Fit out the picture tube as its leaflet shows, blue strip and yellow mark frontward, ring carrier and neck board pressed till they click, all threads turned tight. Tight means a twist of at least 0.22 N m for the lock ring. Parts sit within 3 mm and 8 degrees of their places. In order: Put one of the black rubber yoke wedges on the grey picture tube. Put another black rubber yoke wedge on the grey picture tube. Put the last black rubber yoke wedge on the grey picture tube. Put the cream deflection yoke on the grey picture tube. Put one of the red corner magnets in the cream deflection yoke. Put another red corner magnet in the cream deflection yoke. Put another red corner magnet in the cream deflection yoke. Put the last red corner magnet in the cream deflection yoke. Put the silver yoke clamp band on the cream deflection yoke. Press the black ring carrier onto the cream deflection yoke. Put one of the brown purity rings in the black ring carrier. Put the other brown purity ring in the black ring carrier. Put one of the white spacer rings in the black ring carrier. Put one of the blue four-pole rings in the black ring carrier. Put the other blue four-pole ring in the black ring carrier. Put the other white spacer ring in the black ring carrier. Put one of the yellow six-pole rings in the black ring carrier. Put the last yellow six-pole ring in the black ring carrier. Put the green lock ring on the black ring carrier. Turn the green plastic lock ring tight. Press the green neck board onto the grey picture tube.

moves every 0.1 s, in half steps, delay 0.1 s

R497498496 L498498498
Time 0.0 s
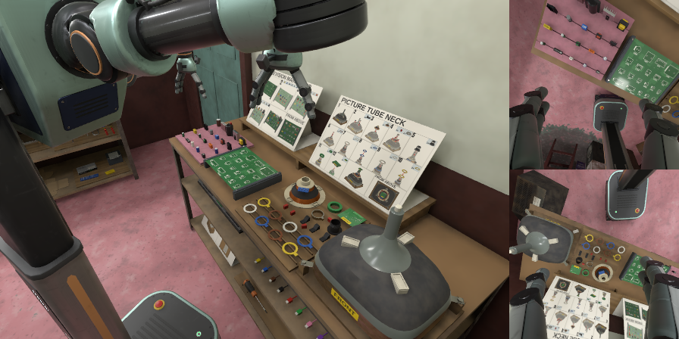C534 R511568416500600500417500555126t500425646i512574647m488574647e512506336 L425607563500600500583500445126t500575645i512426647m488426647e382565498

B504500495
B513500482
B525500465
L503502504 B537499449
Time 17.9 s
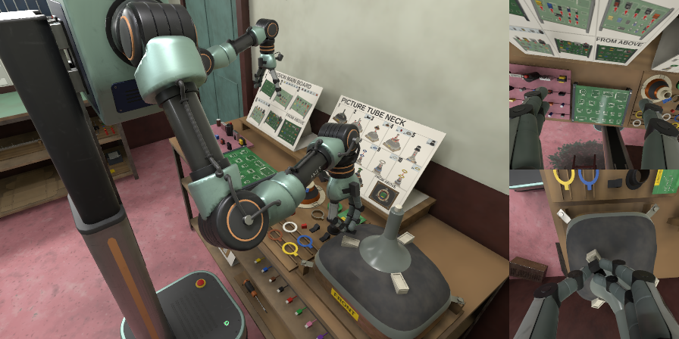C534 R551638388516597482582497557005t500488646i512515647m488505645e485588344 L508607564500600500558500419126t500575645i512426647m488426647e444565519

R499516494498494500500
R498506500
hold
hold
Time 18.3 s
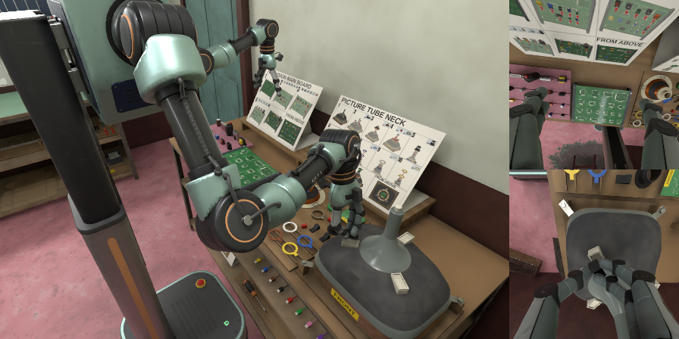C534 R552641386516597482579498562005t500488646i512515647m488505645e484586341 L508607565500600500558500419126t500575645i512426647m488426647e444565519

hold
hold
hold
R496498503
hold
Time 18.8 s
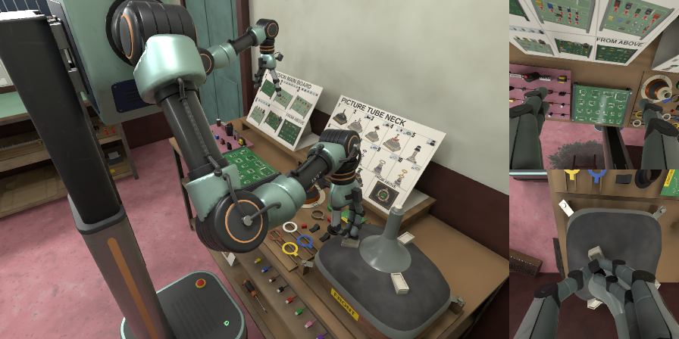C534 R551641386516597482579498561005t500488646i512515647m488505645e484586341 L508607564500600500558500419126t500575645i512426647m488426647e444565519

hold
hold
R502506500502502498500
R504514499502504498500
R502516500
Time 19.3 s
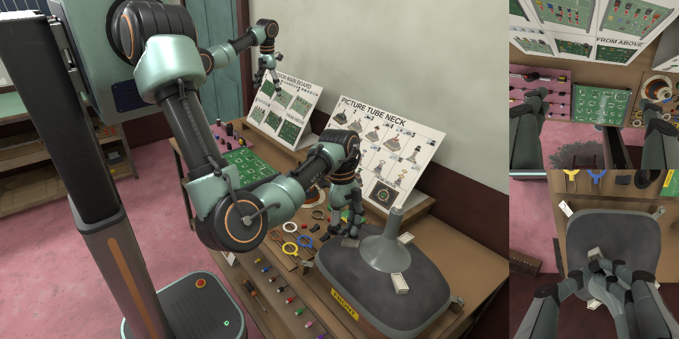C534 R552642387517597483579497561005t500488646i512515647m488505645e484587342 L508607564500600500558500419126t500575645i512426647m488426647e444565519

R500512502
R496508503
R496504503502500498500
R496502501508500499500
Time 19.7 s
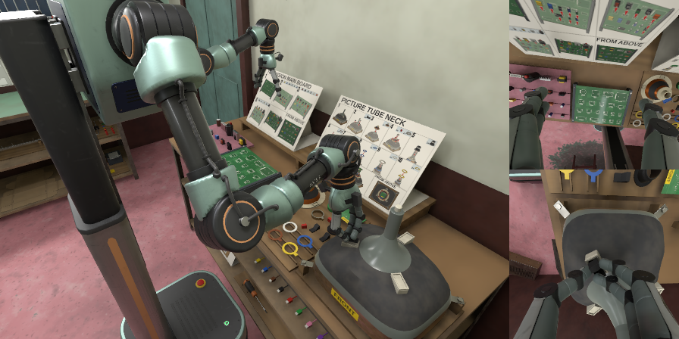C534 R552645387517597482580497560005t500488646i512515647m488505645e483588344 L508607564500600500558500419126t500575645i512426647m488426647e444565519

R497502496516500499500
R499502492525500502500
R498500490527500504500
R499498494519500503500
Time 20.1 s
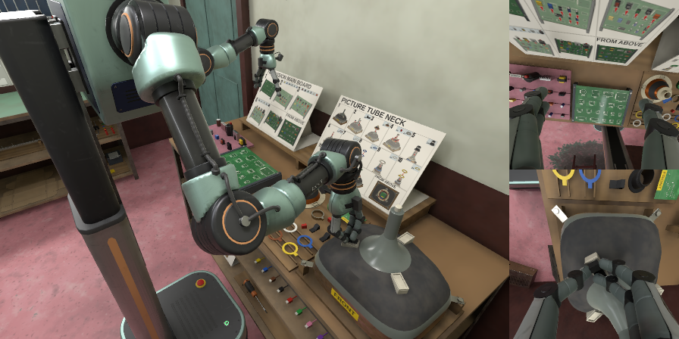C534 R552646387517598493580491559005t500488646i512515647m488505645e484583336 L508607564500600500558500419126t500575645i512426647m488426647e444565519

R498498498
Rt500502499
Rm500501501
Rt500501500i500496499
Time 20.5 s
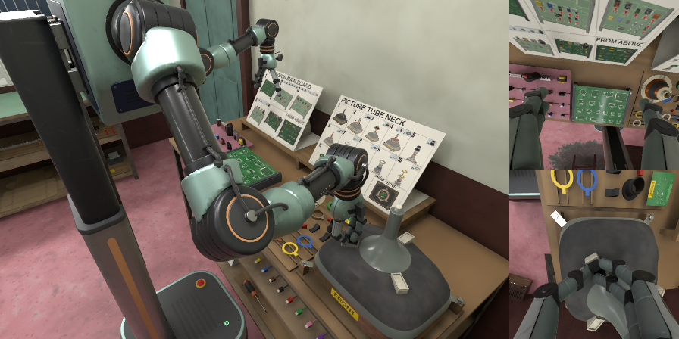C534 R552646386516599501580487558006t500487646i512515647m488505645e486577331 L508607564500600500558500419126t500575645i512426647m488426647e444565519

Rt500501500i500499500m500501500
Rt500500499i500501500
Rt500499500i500503500m500502500
Rt500497500i500504500m500503500
